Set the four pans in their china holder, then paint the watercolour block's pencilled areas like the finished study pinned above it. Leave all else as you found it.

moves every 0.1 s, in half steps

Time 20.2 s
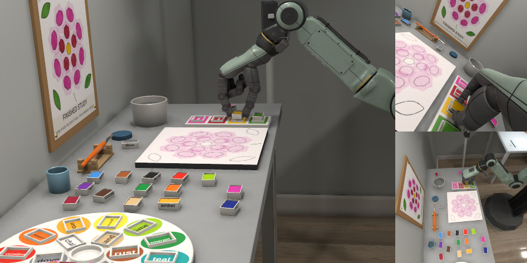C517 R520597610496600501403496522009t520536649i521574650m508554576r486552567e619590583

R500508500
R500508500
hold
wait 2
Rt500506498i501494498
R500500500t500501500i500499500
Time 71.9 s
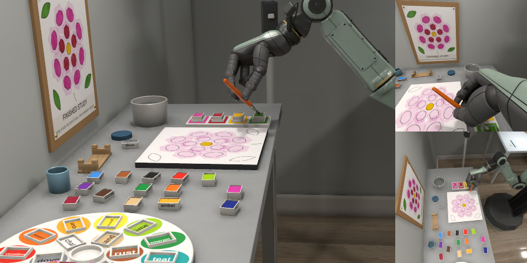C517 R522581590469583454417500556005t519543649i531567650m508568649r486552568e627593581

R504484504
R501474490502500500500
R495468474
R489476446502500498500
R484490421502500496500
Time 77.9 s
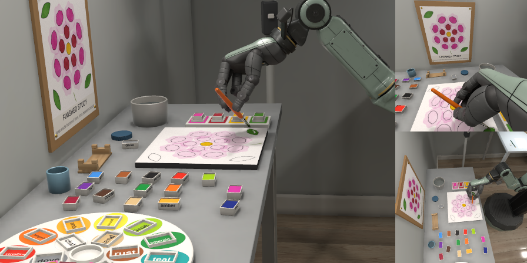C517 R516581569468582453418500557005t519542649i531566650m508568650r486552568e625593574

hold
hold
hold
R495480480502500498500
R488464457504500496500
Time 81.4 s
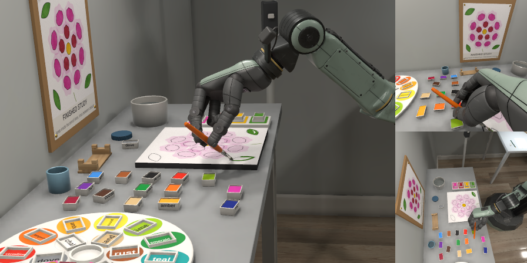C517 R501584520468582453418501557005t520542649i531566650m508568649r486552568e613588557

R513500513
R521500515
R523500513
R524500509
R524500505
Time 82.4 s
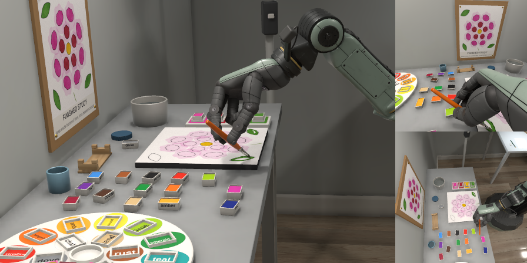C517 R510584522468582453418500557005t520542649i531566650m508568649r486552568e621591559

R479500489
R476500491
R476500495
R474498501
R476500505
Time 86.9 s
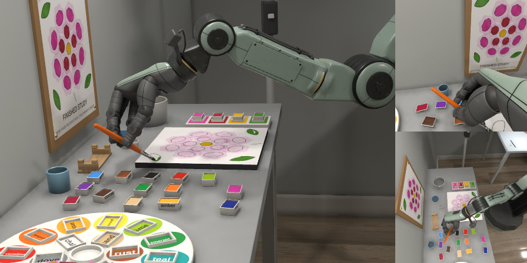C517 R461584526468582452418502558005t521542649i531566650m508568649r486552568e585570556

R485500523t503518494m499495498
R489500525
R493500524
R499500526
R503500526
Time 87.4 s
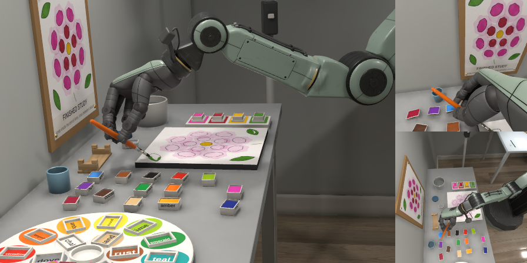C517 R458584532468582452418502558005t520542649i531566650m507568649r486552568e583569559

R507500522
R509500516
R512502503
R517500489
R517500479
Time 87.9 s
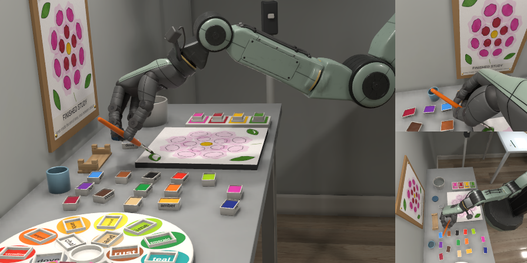C517 R461584535468582452418502558005t520542649i531566650m507568650r486552568e586571560

R515502477
R507500476
R501500474
R495500474
R491500476
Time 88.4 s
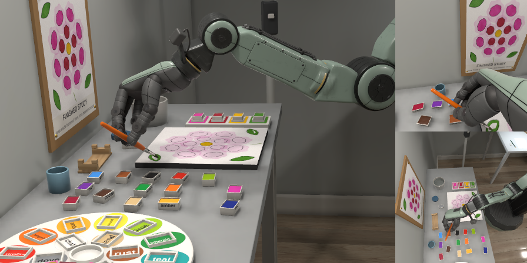C517 R463584528468582452418502558005t520542649i531566650m507568650r486552568e586572557

R489498489
R490500504
R489500517
R487500523
R491500522
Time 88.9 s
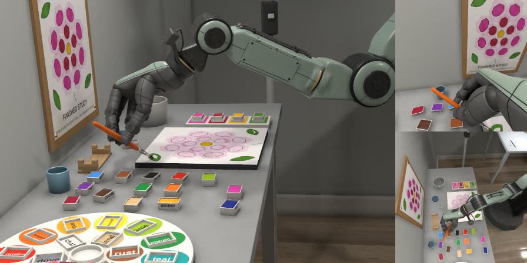C517 R460584529468582452418502558005t520542649i531566650m507568649r486552568e584570558

R497500522
R503500524
R507500522
R510500503
R513500483
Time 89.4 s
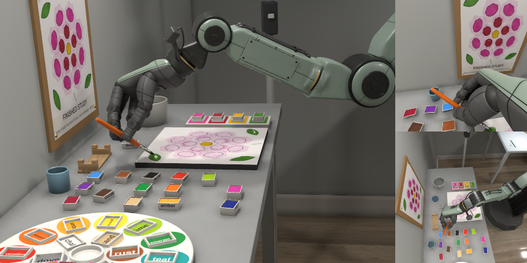C517 R461584534468582452418502558005t520542649i531566650m507568650r486552568e585571560

R511502475
R505502476
R499500480
R495500484
R494500496
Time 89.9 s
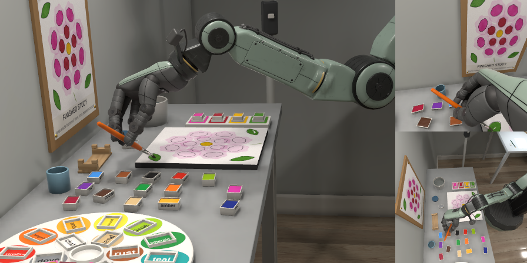C517 R462584528468582452418502558005t520542649i531566650m507568650r486552568e586571557

R493500512
R493500522
R497498524
R503490518t502518495i497488495m500496499
R506482510
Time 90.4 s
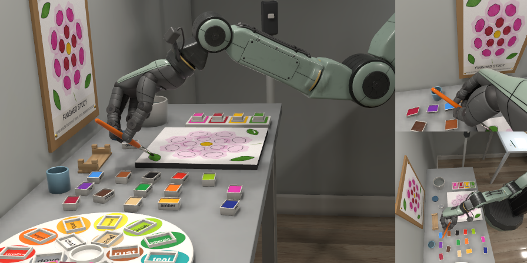C517 R461584533468582452418502558006t520542649i531566650m507568650r486552568e585570559

R506476504
R502476500
R500484500t504518494m500494497
hold
hold
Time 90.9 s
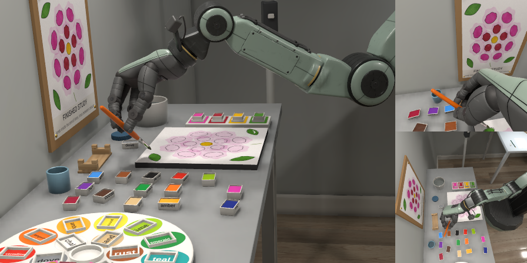C517 R461579533468582452418502558005t519543649i530566650m508569650r486552568e584570559

R512484507
R529470519502500500500
R552466537504500498500
R573472552506500494500
R587482562506500494500
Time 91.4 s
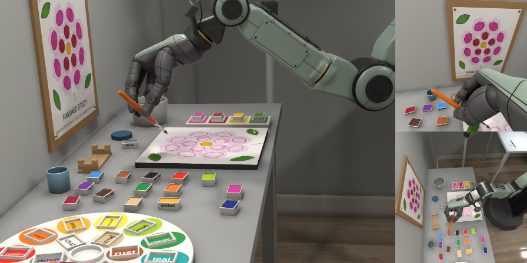C517 R472572541469583454419502558005t519543649i530566650m508569650r486552568e588574562

R593494567504500494500
R596502569502500496500
R596506571500500498500
R598510573496500500500
R596512573494498502500
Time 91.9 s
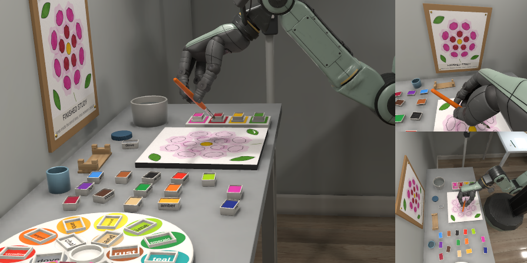C517 R498572560469584455419502559005t519543649i530566650m508569650r486552568e605585571

R588520568494498504500
R577528558494498504500
R554534539
R527536521498500500500
R510524507
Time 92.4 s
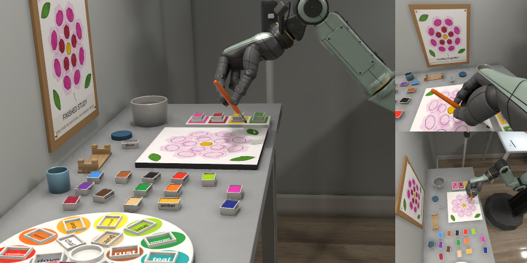C517 R515580573467580451418502558005t519543649i530566650m508569650r486552568e624593576

hold
R500500502t505518494m499493497
hold
hold
hold
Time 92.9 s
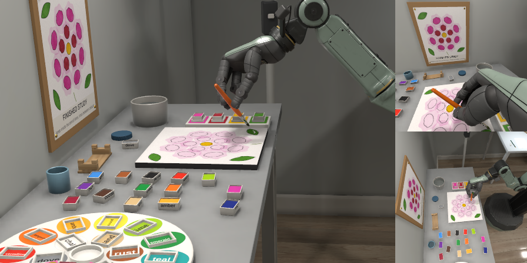C517 R515581573467581451419502558005t519543649i530566650m507569650r486552568e625593576

R500510492
R499520484
R507516478
R513506475
R513500477
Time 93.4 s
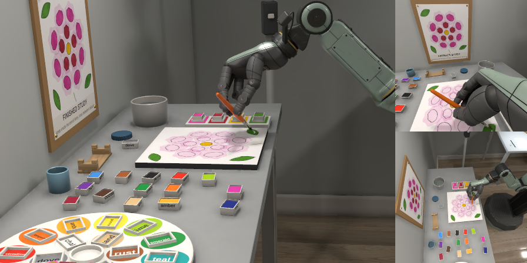C517 R516584569467581451419502558005t519543649i530566650m507568650r486552568e629594574

R507500480
R503500478
R499498478
R500492492
R500484508
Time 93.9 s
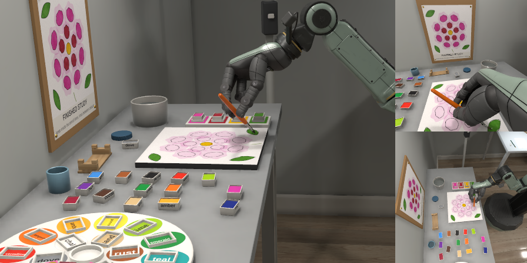C517 R517583564467581451419502558005t520543649i530566650m507568650r486552568e629594573

R501478512
R498476506
hold
R500496500
hold
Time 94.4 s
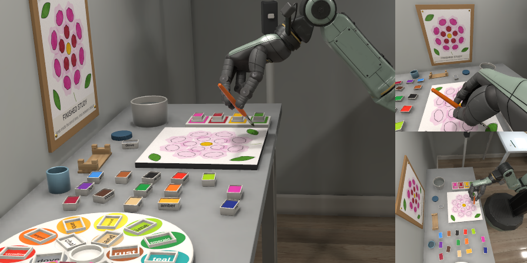C517 R517579565467581451419502558005t520543649i530566650m507568650r486552568e626593573

hold
R487482511
R469466524498498500500
R444462545494494500500
R423466564490490499500
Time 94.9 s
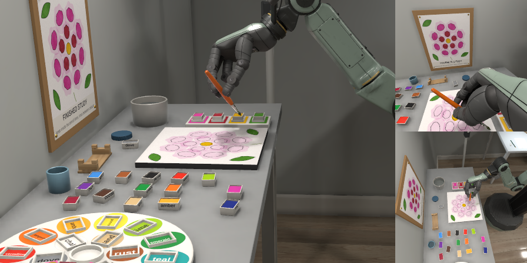C517 R508572572469579447417504555005t520543649i530566650m507568650r486552568e616590577

R412468577488490499500
R406472581486490501500
R406474581486492505500
R408476581488494507500
R412480579490494508500
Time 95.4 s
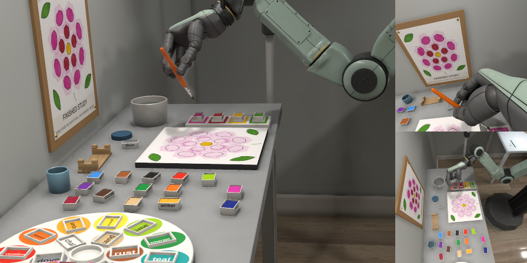C517 R483564593473571435412509546005t520543649i530566650m507568650r486552568e594576593

R414482578491496510500
R420486576491498510500
R426490572493500510500
R437498563496502508500
R452510546498502506500
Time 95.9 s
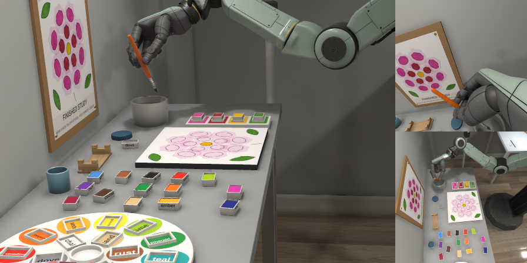C517 R463562612470564429410505543005t520543649i530566650m507568650r486552568e581559606

R469514530
hold
R498504500
hold
hold
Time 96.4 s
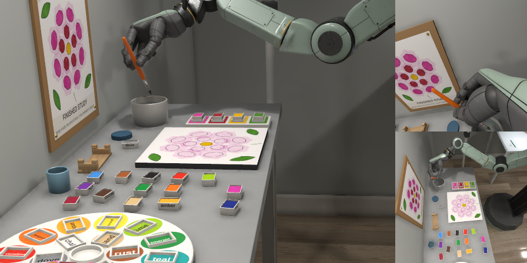C517 R461563615469564430410504543005t520543649i530566650m507568650r486552568e580556608

hold
R502520504
R504538510
R507552516
R503552518
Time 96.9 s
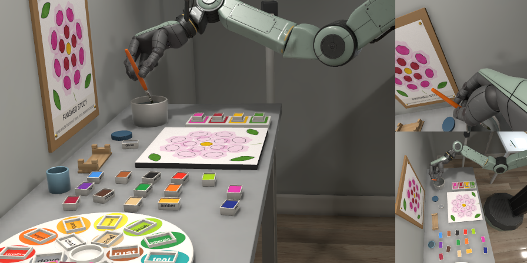C517 R461572617469564430410505543005t520543649i530566650m507568650r486552568e581558608

R486534509
R468510498
R473498479
R492500466
R518500467
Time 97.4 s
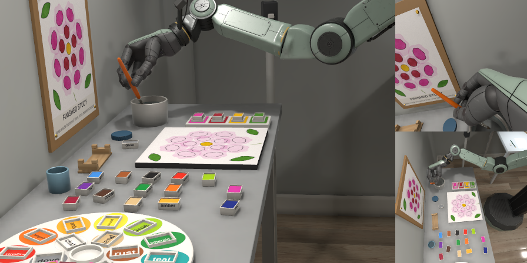C517 R457575613469564430410505543005t520543649i530566650m507568650r486552568e579556607

R537498478
R540500500
R529500521
R506500534
R482500535
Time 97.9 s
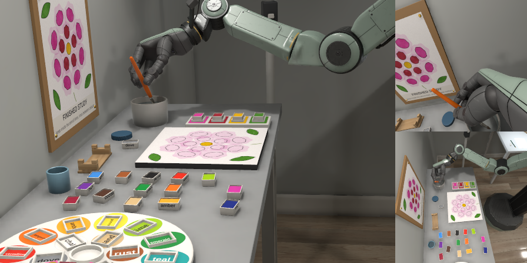C517 R463575616469564430410504544005t520543649i530566650m507568650r486552568e584562606

R465500520
R460500500
R473498479
R494498466
R518500467
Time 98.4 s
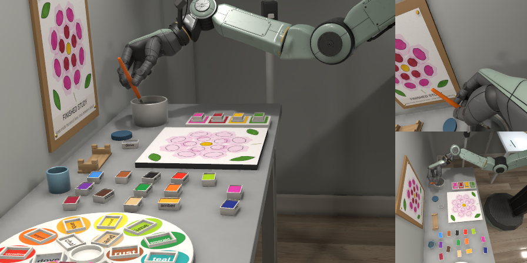C517 R457575613469564430410505543005t520543649i530566650m507568650r486552568e579556607

R537500478
R540500500
R529496519
R499480520
R473460511t504517495i498489496
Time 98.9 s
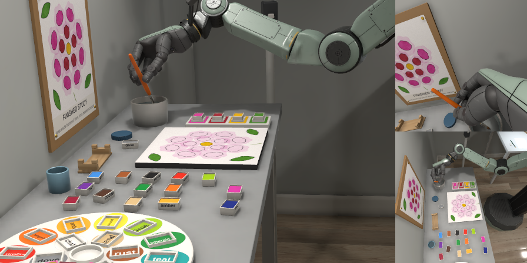C517 R462572614469564430410504544005t520543649i530566650m507568650r486552568e584562606

R476448503
R496448498
R521458489504500498500
R545476476506498496500
R566502459510496494500
